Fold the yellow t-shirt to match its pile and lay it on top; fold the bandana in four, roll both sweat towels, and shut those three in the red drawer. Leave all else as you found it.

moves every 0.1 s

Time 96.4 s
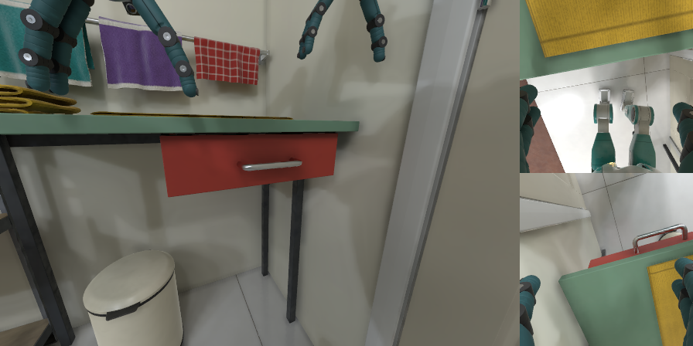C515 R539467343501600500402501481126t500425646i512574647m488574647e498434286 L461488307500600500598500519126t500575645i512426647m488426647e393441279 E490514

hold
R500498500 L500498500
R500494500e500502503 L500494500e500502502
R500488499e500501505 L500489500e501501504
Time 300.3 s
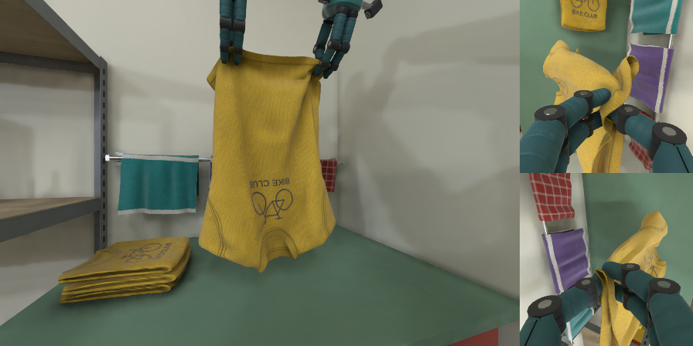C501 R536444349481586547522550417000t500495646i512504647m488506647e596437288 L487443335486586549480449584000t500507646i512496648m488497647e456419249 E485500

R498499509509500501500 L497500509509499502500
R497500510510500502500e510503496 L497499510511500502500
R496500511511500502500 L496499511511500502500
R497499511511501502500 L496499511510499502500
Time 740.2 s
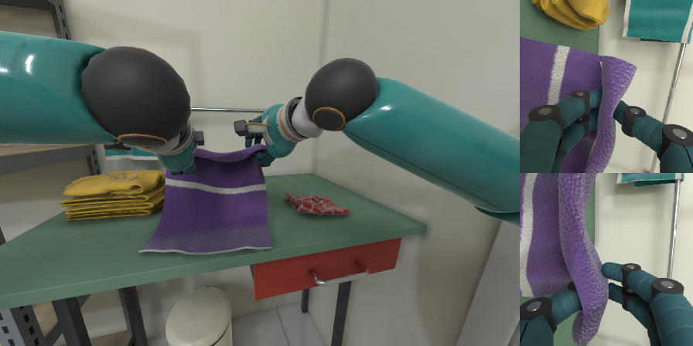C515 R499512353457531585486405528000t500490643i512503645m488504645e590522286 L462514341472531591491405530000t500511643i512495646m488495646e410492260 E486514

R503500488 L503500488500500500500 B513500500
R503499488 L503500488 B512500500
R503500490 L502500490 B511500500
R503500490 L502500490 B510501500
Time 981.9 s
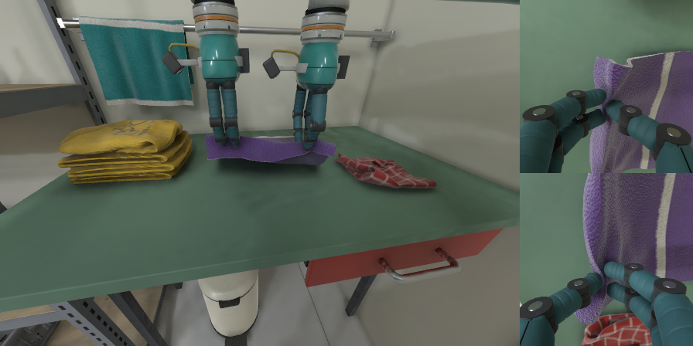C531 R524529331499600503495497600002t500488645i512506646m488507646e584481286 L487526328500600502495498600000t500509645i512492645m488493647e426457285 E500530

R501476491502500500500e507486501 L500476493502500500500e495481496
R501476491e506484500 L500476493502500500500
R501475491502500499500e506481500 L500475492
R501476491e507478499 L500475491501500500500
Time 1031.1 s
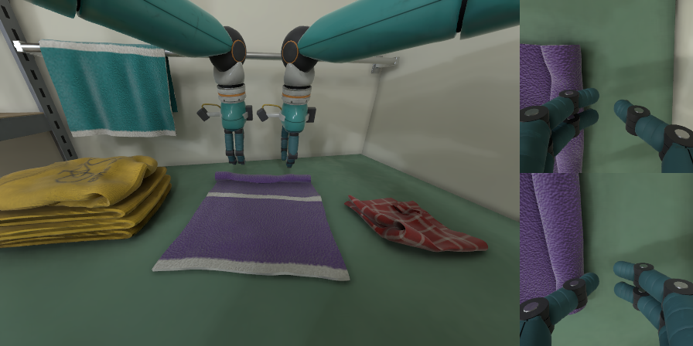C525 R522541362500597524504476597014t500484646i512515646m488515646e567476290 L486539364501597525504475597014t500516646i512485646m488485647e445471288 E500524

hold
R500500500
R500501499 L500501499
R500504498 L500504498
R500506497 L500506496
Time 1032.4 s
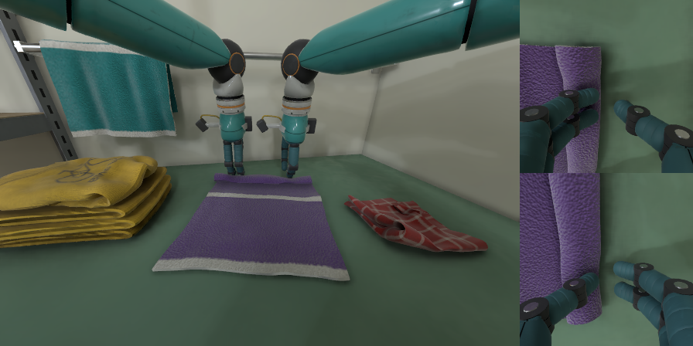C525 R522546357501598521504479598014t500484646i512515646m488515646e569477290 L486544359501598521504479598014t500516646i512485646m488485647e442472288 E500524

R499502493497500500500 L500502492496500500500
R500501493496500500500 L499501492496500500500
R500500492496500500500 L500501493497500500500
R499500492497500500500 L500501493497500500500
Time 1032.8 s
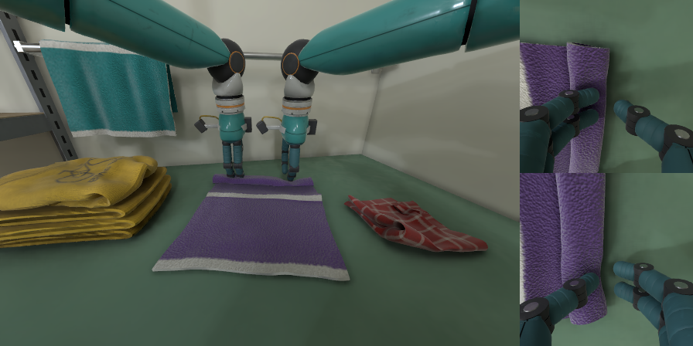C525 R522547354501599515504484599014t500484646i512515646m488515646e570478290 L486545355501599516504484599014t500516646i512485646m488485647e441472288 E500524

R499500492497500500500 L500500492497500500500
R500500492497500500500 L499500492497500500500e499495500
R500500493497500500500 L499500493497500501500e499495500
R500500494 L500499494e498498500
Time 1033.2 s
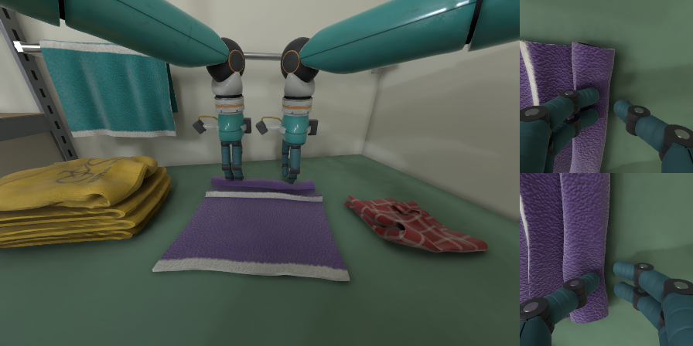C524 R521547351501599511504489599014t500484646i512515646m488515646e571478289 L486545352500599512504488599014t500516646i512485646m488485647e441471288 E500524

L500501496499500500500e498500500
hold
L500500500
hold
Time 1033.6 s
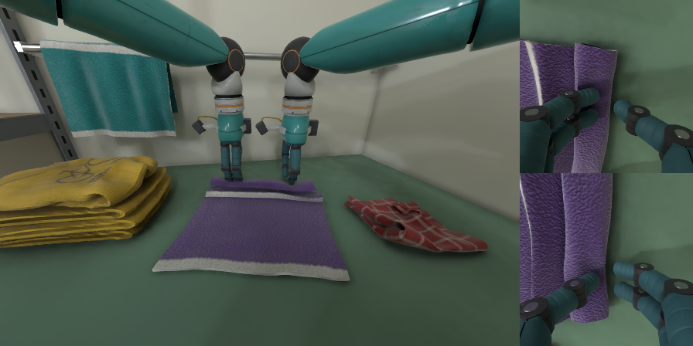C524 R521547350501599511504489599014t500484646i512515646m488515646e571478289 L486545351500599511504489599014t500516646i512485646m488485647e440471288 E500524

hold
R500500500
hold
R500499500
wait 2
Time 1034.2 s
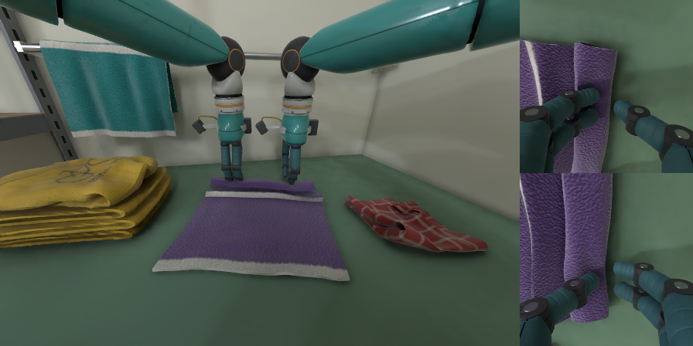C525 R521547350501599511504489599014t500484646i512515646m488515646e571478289 L486545351500599511504489599014t500516646i512485646m488485647e440471288 E500524

hold
R500496499 L500496499
R500493498 L500493499
R500491498 L500491499
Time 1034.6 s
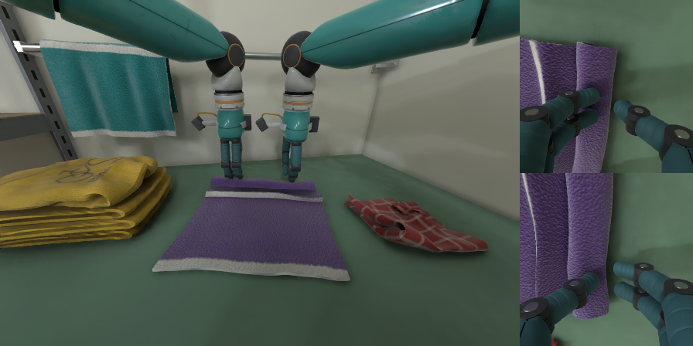C525 R521545349501599511504489599014t500484646i512515646m488515646e572477289 L486543351500599511504489599014t500516646i512485646m488485647e440470288 E500524

R500491498 L500491498
R500491499 L500491498
R500491499 L500492499
L499495500
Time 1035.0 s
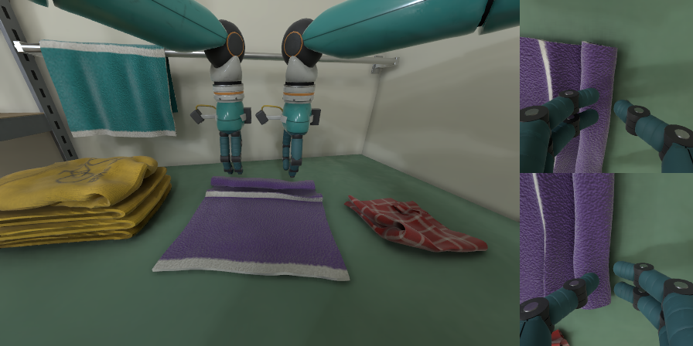C525 R521541349501599511504489599014t500484646i512515646m488515646e573475289 L486539350500599511504489599014t500516646i512485646m488485647e438468288 E500524

hold
L500500500
R500500500
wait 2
R500500496497500500500t500491500i500508500m500508500 L500500498498500500500t500508500i500492500m500491500
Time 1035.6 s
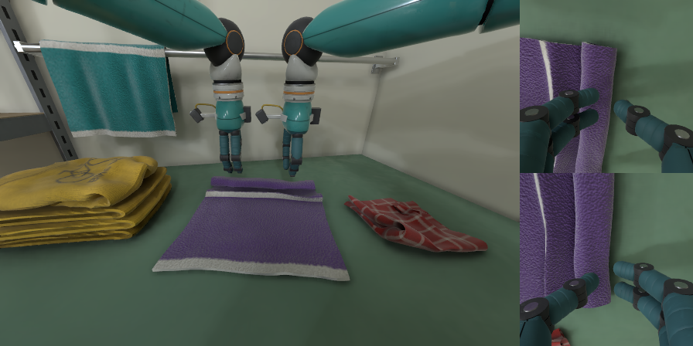C525 R521541348501599510504490599014t500484646i512515646m488515647e573474289 L486539350500599511504489599015t500516646i512485646m488485647e438468288 E500524

R500501493495500501500t500483500i500517500m500517500 L500500496495500500500t500517500i500483500m500483500
R499502493494500501500 L500502496493500500500
R500502494492500500500 L500503496492500501500
R499505497492500500500 L500506498493500501500
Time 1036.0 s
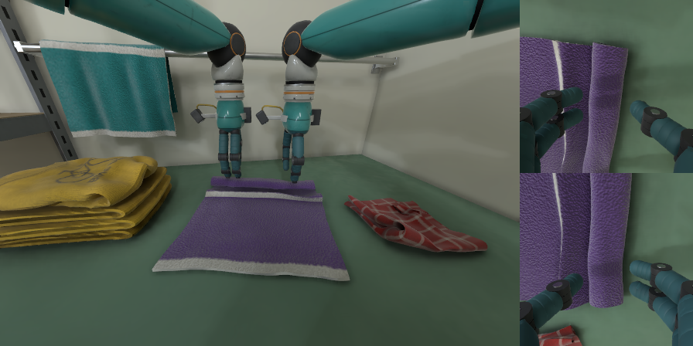C525 R521542345500600500504500600046t500468646i512531647m488531647e571475290 L486540348500600500504500600046t500532646i512469647m488469647e442470288 E500524

R499508499494500500500 L499509500494500500500
R500509500496500500500t500499500 L499510500495500500500
R501508501497500500500 L500509500497500500500
R500509501498500500500 L501509500498500500500
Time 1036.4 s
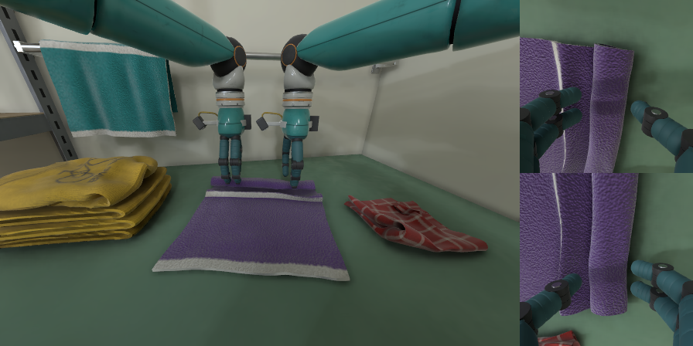C525 R521545345500600493504507600048t500467646i512532647m488532647e566478290 L486544348500600494504506600048t500533646i512468647m488468647e448474288 E500524

R499510500498500500500 L500510500498500501500
R500509500 L500510500
R500509500499500500500 L500508500499500500500
L500505500
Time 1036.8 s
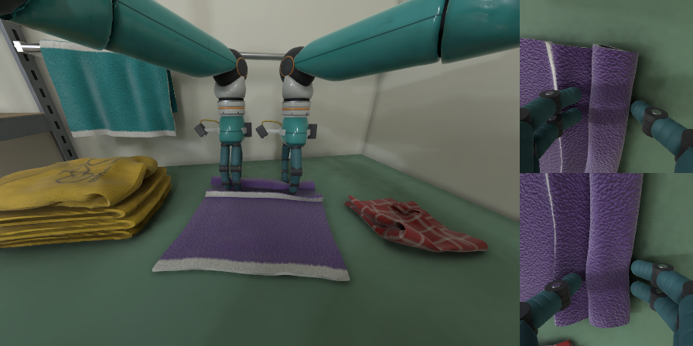C525 R521549345500600491504509600048t500467646i512532646m488532647e564480289 L486548348500600491504509600048t500533646i512468647m488468647e452477287 E500524

hold
hold
hold
R500500502t500504500i500496500m500496500 L500500501t500496500i500504500m500504500
R500500503t500505500i500495500m500495500 L500500503t500495500i500505500m500505500
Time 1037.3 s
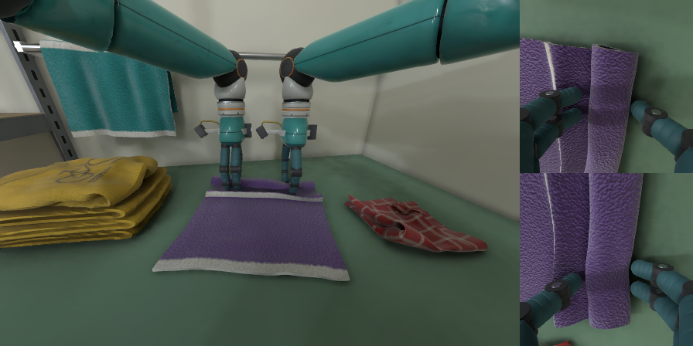C525 R521549345500600491504509600047t500468646i512531647m488531647e563481289 L486548348500600492504508600046t500532646i512469647m488469647e453478287 E500524

R500500503t500505500i500495500m500495500 L500500503t500495500i500505500m500505500
R500500502t500505500i500495500m500495500 L501500502t500495500i500505500m500505500
R500500502t500505500i500495500m500495500 L500499502t500495500i500505500m500505500
R500500503501500500500t500505500i500495500m500495500 L500499503501500500500t500495500i500505500m500505500
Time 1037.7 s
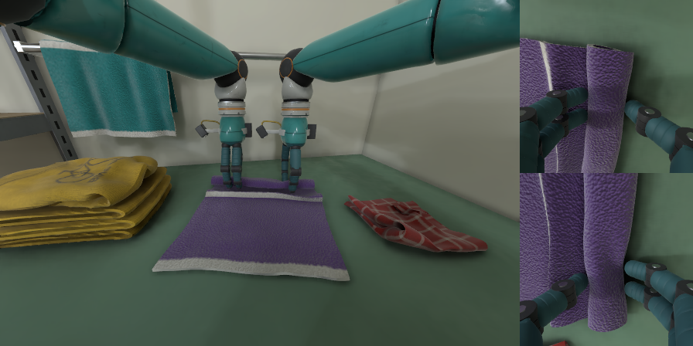C525 R521549347500600491504509600034t500474646i512525647m488525647e561481289 L486548349500600492504508600033t500526646i512475647m488475647e456478287 E500524

R500500503t500505500i500495500m500495500 L500500503t500495500i500505500m500505500
R500499502501500500500t500505500i500495500m500495500 L500500502501500500500t500495500i500505500m500505500
R501499502502500500500t500505500i500495500m500495500 L500500502502500500500t500495500i500505500m500505500
R501500502502500500500t500505500i500495500m500495500 L500499503503500500500t500495500i500505500m500505500
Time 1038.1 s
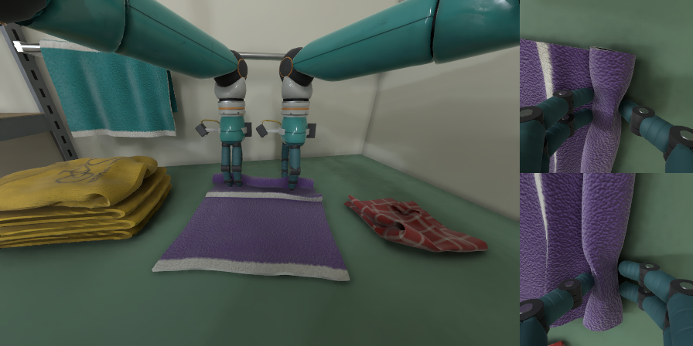C525 R521549348500600494504506600022t500480646i512519647m488519647e562480289 L486547350500600494504506600022t500520646i512480647m488481647e455478287 E500524

R500500502502500500500t500505500i500495500m500495500 Lt500495500i500505500m500505500
R500500502503500500500t500505500i500495500m500495500 L500500502502500500500t500495500i500505500m500505500
R500500503t500505500i500495500m500495500 L500500503502500500500t500494500i500505500m500506500
R500500503501500500500t500506500i500495500m500495500 L500500503502500500500t500494500i500505500m500506500
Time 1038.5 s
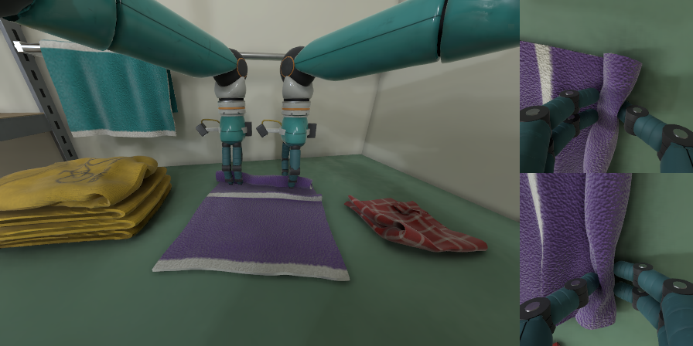C524 R521549349500600497504503600011t500486646i512514647m488514647e563480290 L486547352500600497504503600011t500514646i512486647m488486647e453477287 E500524

R500499502501500500500t500506500i500495500m500494500 L500500503t500494500i500506500m500506500
R500500501t500507499i500494499m500494499 L500500502501500500500t500494499i500506499m500507499
R501500501502500500500t500503499i500494499m500493499 L501500501502500500500t500497499i500507499m500508499
Ri500493499m500493499e506496501 L500500500502500500500t500498499i500508499m500509499
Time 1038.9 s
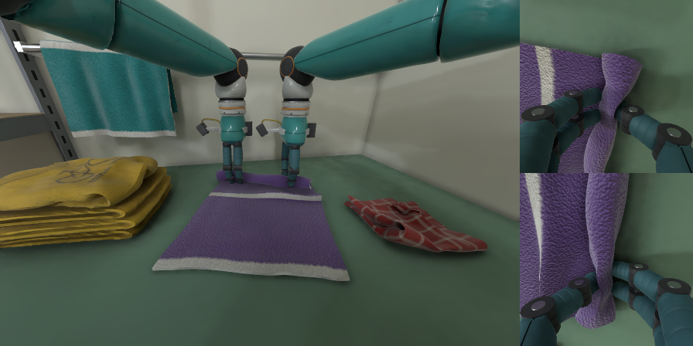C524 R521549350500600499504501600007t500487647i512511647m488511648e564480290 L486547352500600499504501600006t500512647i512488648m488488648e452477287 E500524

Rm500492499 Lm500503498
Ri500493499m500492498 Li500508499
Ri500493499m500494498 Li500509498
Ri500492499m500497498 Li500505498m500504499
